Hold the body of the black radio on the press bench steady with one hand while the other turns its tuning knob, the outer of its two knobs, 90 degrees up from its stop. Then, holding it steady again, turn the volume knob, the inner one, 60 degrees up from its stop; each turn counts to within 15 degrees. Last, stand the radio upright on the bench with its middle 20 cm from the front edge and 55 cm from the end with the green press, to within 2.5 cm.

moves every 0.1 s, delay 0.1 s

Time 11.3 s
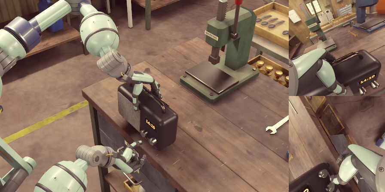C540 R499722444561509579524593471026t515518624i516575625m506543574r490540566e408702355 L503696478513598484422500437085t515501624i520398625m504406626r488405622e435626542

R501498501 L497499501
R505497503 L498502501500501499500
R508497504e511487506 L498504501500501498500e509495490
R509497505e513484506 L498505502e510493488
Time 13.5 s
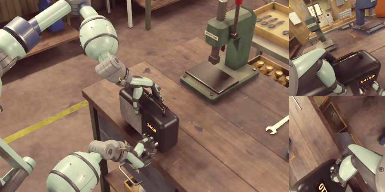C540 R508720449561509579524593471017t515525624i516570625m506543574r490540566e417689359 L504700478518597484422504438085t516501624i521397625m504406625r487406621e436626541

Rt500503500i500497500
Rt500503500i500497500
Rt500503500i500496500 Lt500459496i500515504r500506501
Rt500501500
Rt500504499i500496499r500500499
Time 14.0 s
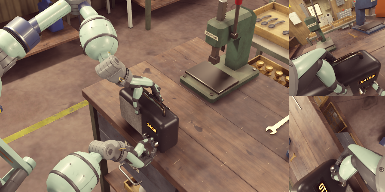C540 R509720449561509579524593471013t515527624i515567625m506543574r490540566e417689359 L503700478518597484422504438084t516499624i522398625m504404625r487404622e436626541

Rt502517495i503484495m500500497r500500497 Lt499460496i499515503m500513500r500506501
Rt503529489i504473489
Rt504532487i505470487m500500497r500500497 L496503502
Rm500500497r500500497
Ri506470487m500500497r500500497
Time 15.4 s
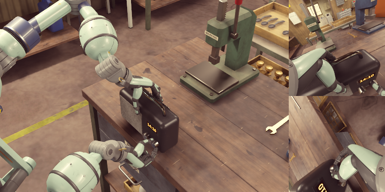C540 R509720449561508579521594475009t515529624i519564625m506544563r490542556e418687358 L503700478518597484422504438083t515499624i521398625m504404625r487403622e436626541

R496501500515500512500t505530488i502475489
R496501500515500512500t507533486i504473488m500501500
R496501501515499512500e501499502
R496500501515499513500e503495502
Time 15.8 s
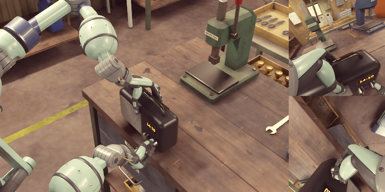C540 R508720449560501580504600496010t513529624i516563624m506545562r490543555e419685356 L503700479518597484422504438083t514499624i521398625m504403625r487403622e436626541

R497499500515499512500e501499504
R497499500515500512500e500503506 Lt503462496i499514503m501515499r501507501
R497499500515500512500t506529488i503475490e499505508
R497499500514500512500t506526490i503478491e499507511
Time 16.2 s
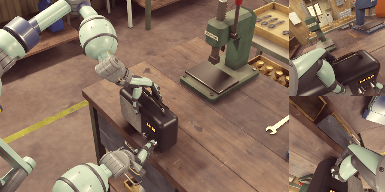C540 R508721449561494579486597519010t513530624i516564625m506545562r490543555e419684355 L503700479518597484422504438083t514499624i521398625m504403625r487403622e436626541

R497498501515500512500t505518494i502486495m500500499e498509513
R497498501515500512500t505514496i502489497e498510514
R497498501515499512500t504514496e499509516
R496498501515499512500t502513496m500500501e499507517
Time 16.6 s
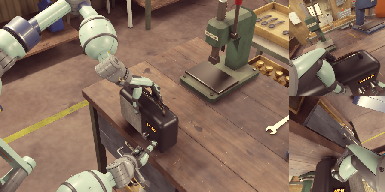C540 R508721449562487577469587539010t516530624i515565625m506545562r490543555e418686357 L503700479517597484422504438083t514499624i521398625m504403625r488403622e436626541

R496498501515500512500e500506518
R496498501515500512500e501504519
R496498502515500512500e502503521
R497497501515500512500e501503523 Lt504462496i499513503r500507501
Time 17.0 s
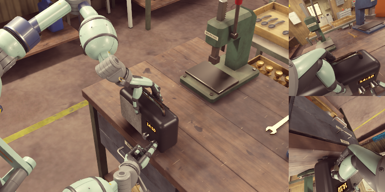C540 R508721449565482574454569557010t517530624i516566625m506545563r490543555e418689360 L503700478517597483421504438083t514499624i521398625m504403625r488403622e436626541

R496497501515500512500t501515496i502485495
R496497502515500512500t500513497i502486496
R495496501515499511500e502499530
R494496501512499508500t499516495i502483495
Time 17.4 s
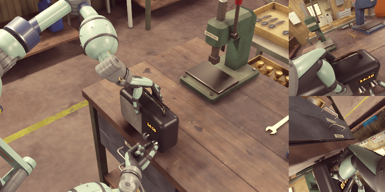C540 R508721449569477569443541571010t517530624i516565625m506545563r490543555e417691367 L503700478517597483421503438084t516498624i521396625m504403625r487403622e436626541

R495495501505500504500t500521493i502481493
Rt501524491i503478491
Rt502527489i504475490
Rt502530487i504473488 Lt501462496
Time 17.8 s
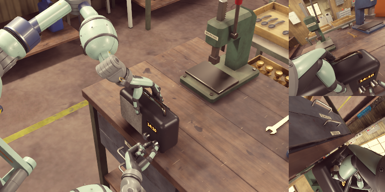C540 R508721449570477568441536573010t516530624i516564625m506545563r490543555e417692368 L503700478517597483421503438084t516498624i521396625m504403625r487403622e436626541

Rt500516495i501486495
R494496501t499500500i498499500
Rt499499500i497501500
R494496500i499501500
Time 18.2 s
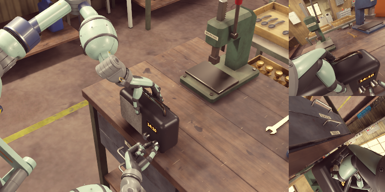C540 R508721449570477568441536573012t517528624i517565625m506545563r490543555e417692368 L503700478517597483421503438084t516498624i521396625m504403625r487403622e436626541

R493497498499500499500t499500500i499501500 L496503502
R490499494497500498500i499501500
R487499492493500495500t499496500i499504500r500500501 Lt500462496m500515500
R485499492489501492500t499491499i499508500m500499505r500498505
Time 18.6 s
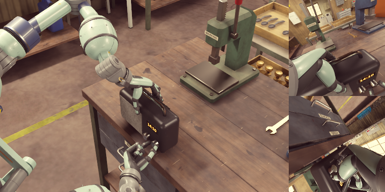C540 R506721447569477569442539571014t516527625i516567625m506545563r490543555e416693361 L503700478517597483421504438084t516498624i521396625m504403625r487403622e436626541

R486498496487500490500t499492500m500499506r500499505
R489499501487500489500m500500506r500499505
R492499505486500489500i500502500m500500506r500499505
R493499507486500489500m500499505r500499505 Lt499463496i500514504
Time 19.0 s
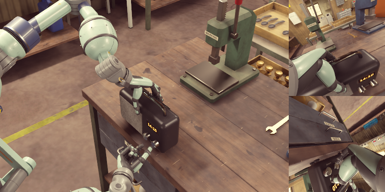C540 R501721447566480572450560563026t515518624i515574625m506545569r490542561e416689352 L503700478518597484422504438084t516498624i521396625m504403625r487403622e436626541

R493498506486500489500m500499504
R493498507486500489500
R493498507486500489500
R493498508486500489500
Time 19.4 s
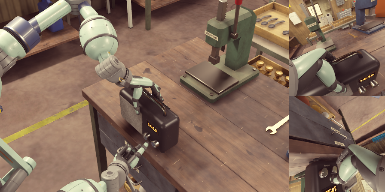C540 R499721449563484576462579548026t515518625i515575625m506543574r490541565e419680349 L503700478518597484422504438084t516498624i521395624m504403625r487403622e436626541

R493498507486500489500 Lt498462496r501506500
R493498507486500489500
R495498508486500490500
R499497511486500490500
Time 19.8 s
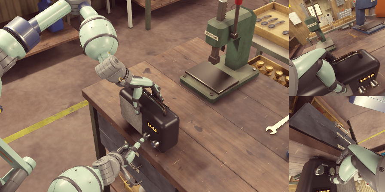C540 R497721453561490579478593528026t515518625i515575625m506543574r490541565e425664352 L503700478518597484422504438084t516498624i521395624m504403625r488403622e436626541

R503497511487500490500
R506498511489500492500
R506498508493500495500
R503497506496500497500
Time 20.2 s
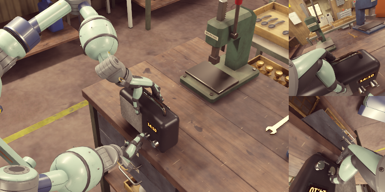C540 R499721457560495580489598514026t515518625i515575625m506543574r490541565e428651364 L503700478518597484422504438084t516498624i521395624m504403625r488403622e436626541

R501498503497501498500
hold
hold
hold
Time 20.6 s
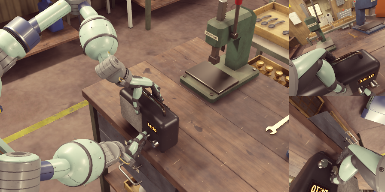C540 R501721457560496580492599511026t515518625i515575625m506543574r490541565e429649367 L503700478518597484422504438084t515498624i521395624m504403625r488403622e436626541

hold
R498497504500499499500t500504500i500497500
R499497506t500506500i500496500
R499497505i500496500
Rt500505500i500496500
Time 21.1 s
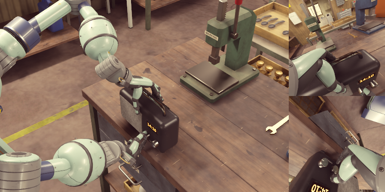C540 R501720458560496580492599511020t515522625i515572625m506543574r490541565e429650368 L503700478518597484422504438084t515498624i521395624m504403625r488403622e436626541

R497498502t500504500i500496500
R497498502t500505500i500496500
Rt500505500i500496500
Rt500500499i500496500
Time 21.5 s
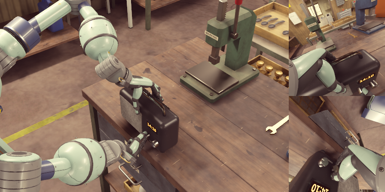C540 R501720459560496580492599511014t515527625i515567625m506543574r490541565e429650368 L503700478518597484422504438084t515498624i521395624m504403625r488403622e436626541

Rt500499499i500496500
Ri500496500
Rt500509499i500495499
Rt502522494i503483494m500500497r500500498
Rt503533488i505473488r500500497
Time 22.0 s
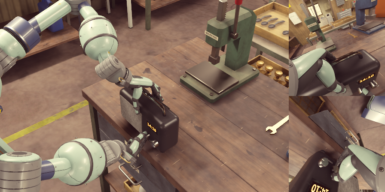C540 R501720459560496580492599511012t515527624i515564625m506543574r490541565e429650368 L503700478518597484422504438084t515498624i521395624m504403625r488403622e436626541

Rt504534486i506470486m500500497
Ri506470486m500500497r500500497
Rm500500497r500500497 Li499515504m501515500r500507501
Rm500500497
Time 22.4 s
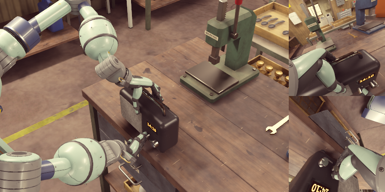C540 R501720459560496580492599511010t515529624i515563625m507544568r490541560e429650368 L503700478518597484422504438084t515498624i521395625m504403626r487403622e436626541

R498498502m500500497r500501497
hold
Rm500500497r500501497
hold
Rm500500497r500501498
R497498503504500502500
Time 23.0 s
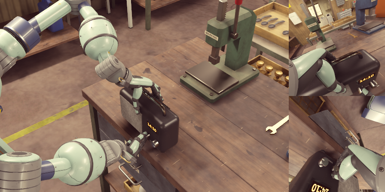C540 R502720459560496580492599511010t515529624i515563625m507544564r490542556e429650368 L503700478518597484422504438084t515498624i521395625m504403626r487403622e436626541

R496498503509499507500e494550479
R497498503513499510500m500501499e489564478
R498498502514500511500e484565484
R498497501514500511500 Lt502462496
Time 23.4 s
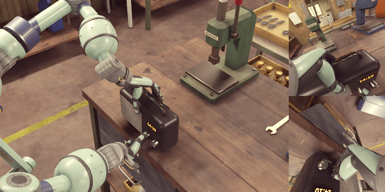C540 R502721459561490579477593529010t514529624i515563625m507545562r490543556e426668359 L503700479518597484422504438084t514498624i521395625m504403626r487403622e436626541

R498497501515500511500
R498497501515500511500
R498498501515500511500
R498497501515500510500
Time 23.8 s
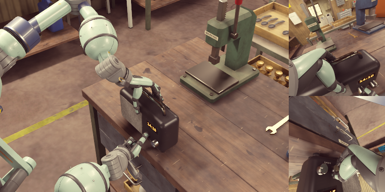C540 R502721459563484576462579548010t514529624i515564625m507545562r490543556e420684359 L503700479518597484422504438084t515498624i521395625m504403626r487403622e436626541

R498497502514500510500
R498497502514500511500
R497496502514500511500
R497496502514500511500e497508520
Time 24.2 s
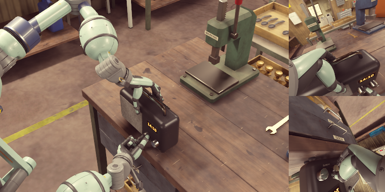C540 R502721458566480572450560562010t515529624i515564625m507545562r490543556e416692362 L504700478518597484422504438084t515498624i521395625m504403626r487403622e436626541

R497496502515500511500e500503521
R497496502515500511500e501501521
R497496502514499511500e501501523
R497496502511499508500e501499522
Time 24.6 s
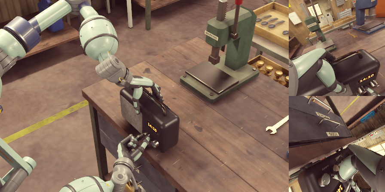C540 R502721458569476568441536572010t515529624i515564625m507545562r490543556e415694367 L504700478518597484422504438084t516498624i521395625m504403626r487403622e436626541

hold
R497495502501500501500
hold
hold
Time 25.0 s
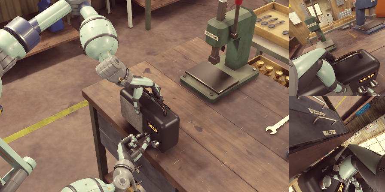C540 R502721458570476567440532573010t516529624i515564625m507545562r490543556e415695368 L504700478518597484422504438084t516498624i521395625m504403626r487403622e436626541

R496496502t502525491i505476490
Rt500509498i501491498
R496497501t499500500i497500500
R496497500t500500499i497501500
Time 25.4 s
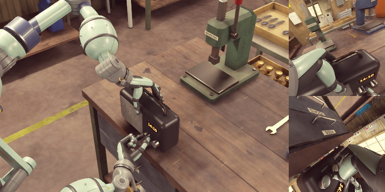C540 R501721459570476567440532573013t516527624i516565626m507545562r490543556e415695368 L504700478518597484422504438084t516498624i521395625m504403626r487403622e436626541

R493497498i499501500
R489499493t500500499
R483500487t500498500i499503499e497502482
R478498484t500494501i499507500m500499503r500499503e495501473
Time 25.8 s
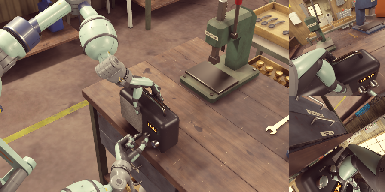C540 R496720455570476567441533573015t516526624i516567625m507545562r490543556e413696361 L503700478518597484422504438084t516498624i521395625m504403626r487403622e436626541

R475496481t499492501i499509500m500499506r500498506
R475494481m499500507r500497507
R480495485i500503500m499500506r500499506
R487496491m500500506r500500504
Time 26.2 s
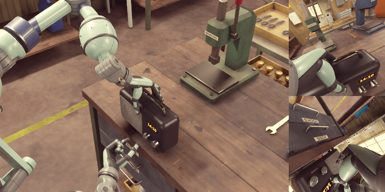C540 R488719448570476567441533573025t515519625i515575625m506544571r490540564e409697346 L503700478518597484422504438084t516498624i521395625m504403626r487403622e436626541

R493497497m500500502
Rm500500502
Rr500500501 Lt499462495m501515499
Rm500500502
Rm500500501
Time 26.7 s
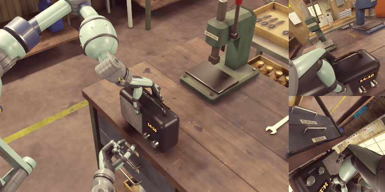C540 R487718447570476568440533573026t515519625i515575625m506543574r490540566e408697344 L503700478518597484422504438084t516498624i521395625m504403625r487403622e436626541

L497500501
L498494501
L500485501
L506474499500501500500
L519472495500503499500
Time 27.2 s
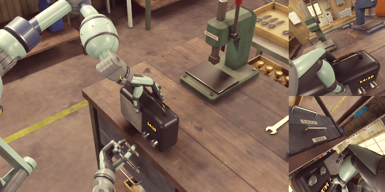C540 R487718447570476568440533573026t515519625i515575625m506543574r490540566e408697344 L505696478516597484421503438084t513499624i521396625m504403626r487403622e435624541

L533478491499505499500
L543488489499505499500t503461496
L548493489500506499500
L548496488500506499500e530492458
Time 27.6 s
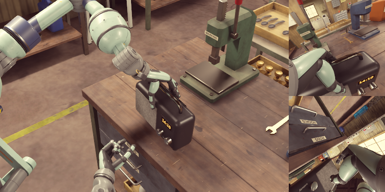C540 R487718447570476568440533573026t515519625i515575625m506543574r490540566e408697344 L526692473515597482416503446084t514499624i521396625m504403626r487403622e442620532

L548495488500506499500e530493454
L546495488500507499500e529499454
L544496489499506498500
L536501492499505498500t504461496i498513503
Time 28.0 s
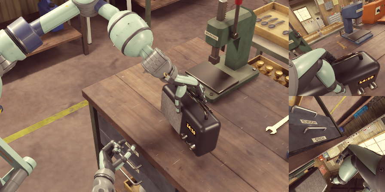C540 R487718447570476568440533573026t515519625i515575625m506543574r490540566e408697344 L547692468514597480412503453084t514499624i521396625m504403626r487403622e451618518

L527504495500503499500
L515503497500502499500
L506499498
L499496500
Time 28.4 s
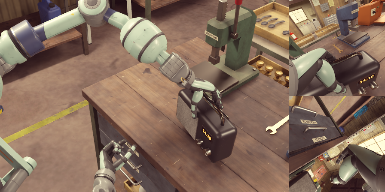C540 R487718447570476568440533573026t515519625i515575625m506543574r490540566e408697344 L554695466513597479410503456084t515499624i520396625m504404626r487404622e456622511

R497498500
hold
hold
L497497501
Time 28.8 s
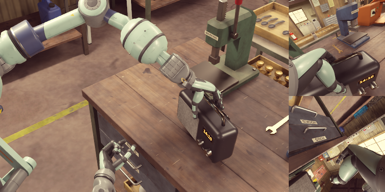C540 R487718447570476568440533573026t515519625i515575625m506543574r490540566e408697344 L554695467514597479410503456084t515499624i520396625m504404626r487404622e456622511

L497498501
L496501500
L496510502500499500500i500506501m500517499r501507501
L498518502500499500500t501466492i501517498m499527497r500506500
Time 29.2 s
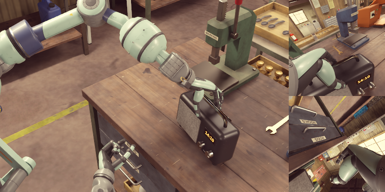C540 R486718447570475568441533573026t515519625i515575625m506543574r490540566e408697344 L554694466516596479410506456068t517489625i519411628m505400625r488402622e456622510

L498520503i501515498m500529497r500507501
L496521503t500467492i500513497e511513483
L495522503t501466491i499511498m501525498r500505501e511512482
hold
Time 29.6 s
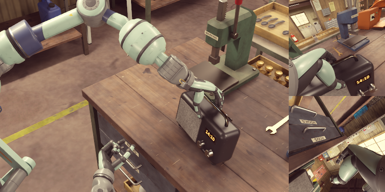C540 R486718447570475568441533573026t515519625i515575625m506543574r490540566e408697344 L555694465520596479410509456064t517487624i522417626m503399625r488401622e456621510

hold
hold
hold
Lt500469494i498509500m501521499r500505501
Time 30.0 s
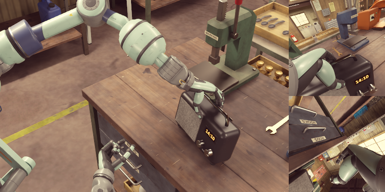C540 R486718447570476568441533573026t515519625i515575625m506543574r490540566e408697344 L555695465520596479410509456064t518487624i522416626m502399626r487400622e456621509

L496523504t500485498i499504500m501512500r500502500
Lt500501500i500501500m501500500r501500500
L497523504i501500500m500499500r500499500
Li500500501
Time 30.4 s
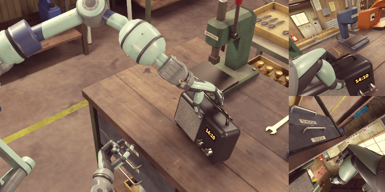C540 R486718447570476568441533573026t515519625i515575625m506543574r490540566e408697344 L556696466520596479411509456070t518487624i524411625m503394625r488396621e456622509

L495519502t499502500i499502500m500501500r500501501
L493515500t500502500i499504501m500502501r500502501
L493509500t500506500i499501501m500502501r500499501
L494501501t499510500i498497501m501502501r499498501
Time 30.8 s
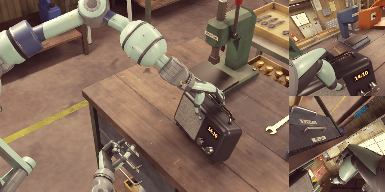C540 R487718447570476568440533573026t515519625i515575625m506543574r490540566e408697344 L556696466519596480411508456075t518490624i523408626m503393625r488395621e456622509

L495486501t498514500i497493500
L495469501t498515500i497490499
L494457501t498513499i499489498m500499500
L494456501t499508498
